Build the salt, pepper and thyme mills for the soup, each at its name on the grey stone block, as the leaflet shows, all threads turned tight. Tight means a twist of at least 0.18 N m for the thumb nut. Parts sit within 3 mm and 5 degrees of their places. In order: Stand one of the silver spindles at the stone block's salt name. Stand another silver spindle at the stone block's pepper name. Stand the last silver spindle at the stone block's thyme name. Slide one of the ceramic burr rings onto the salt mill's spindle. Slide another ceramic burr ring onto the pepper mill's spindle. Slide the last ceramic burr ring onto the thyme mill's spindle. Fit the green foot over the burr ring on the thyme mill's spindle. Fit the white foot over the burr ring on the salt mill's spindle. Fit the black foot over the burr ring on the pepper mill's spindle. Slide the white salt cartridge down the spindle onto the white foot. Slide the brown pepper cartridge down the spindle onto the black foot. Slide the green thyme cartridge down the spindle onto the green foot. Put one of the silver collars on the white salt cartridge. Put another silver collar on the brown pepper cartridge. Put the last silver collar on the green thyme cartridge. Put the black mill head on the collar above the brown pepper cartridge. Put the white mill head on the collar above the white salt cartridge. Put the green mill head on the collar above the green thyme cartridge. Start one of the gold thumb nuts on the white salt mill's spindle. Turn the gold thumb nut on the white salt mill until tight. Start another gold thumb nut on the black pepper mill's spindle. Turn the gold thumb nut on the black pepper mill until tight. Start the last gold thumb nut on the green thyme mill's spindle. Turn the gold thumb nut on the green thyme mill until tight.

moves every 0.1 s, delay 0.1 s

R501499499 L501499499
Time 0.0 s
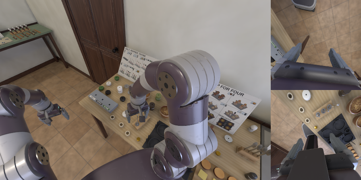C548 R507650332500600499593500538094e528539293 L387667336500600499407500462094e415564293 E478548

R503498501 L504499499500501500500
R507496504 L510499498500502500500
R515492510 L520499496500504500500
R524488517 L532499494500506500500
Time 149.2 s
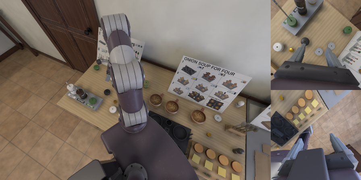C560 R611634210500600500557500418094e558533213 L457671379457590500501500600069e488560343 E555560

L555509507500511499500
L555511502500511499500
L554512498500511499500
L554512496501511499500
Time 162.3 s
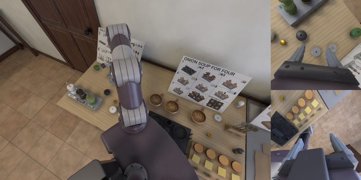C560 R611634210500600500557500418094e558533213 L457687384458590490479501598070e487574354 E555560

L505530504
L502519501
L501508499
hold
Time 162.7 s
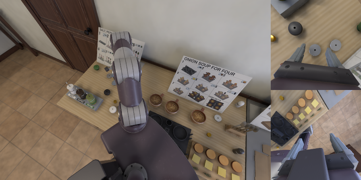C560 R612634210500600500557500418094e559533213 L459698387459591490479501598070e488585359 E555560

hold
L500500500
hold
hold
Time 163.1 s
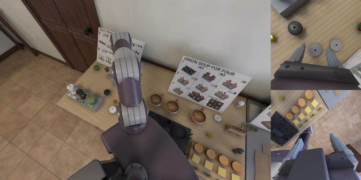C560 R611634210500600500557500418094e559533213 L458699387459591491479500598070e488586359 E555560

L500502500
L500506500
L500513499
L500517499
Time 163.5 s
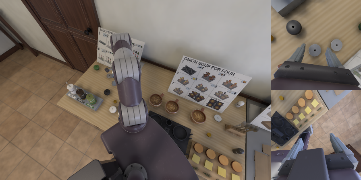C560 R611634210500600500557500418094e559533213 L458701387459591491479500598070e488587359 E555560

L500515500
L500510499
hold
L500500499
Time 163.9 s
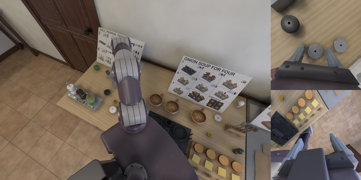C560 R612634210500600500557500418094e559533213 L458707387459591491479500598070e488593361 E555560

hold
L501499499500499500466
hold
hold
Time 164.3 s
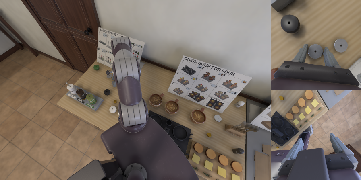C560 R612634210500600500557500418094e559533213 L458707387459591491478500598049e488593361 E555560

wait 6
L500498499
hold
hold
L500499499
L500498499
L500493499
L500485499
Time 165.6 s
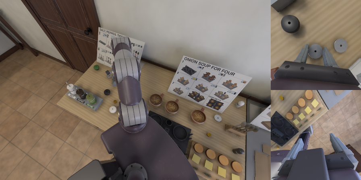C560 R612634210500600500557500418094e559533213 L458706387459591491478500598049e488593361 E555560

L500472499
L499461498
L494453496500500500500
L486451494
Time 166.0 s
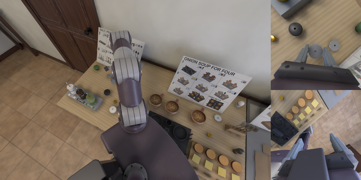C560 R612634210500600500557500418094e559533213 L458694387459591491479500598049e488584358 E555560

L474457489
L463465486
L455475483
L452481482
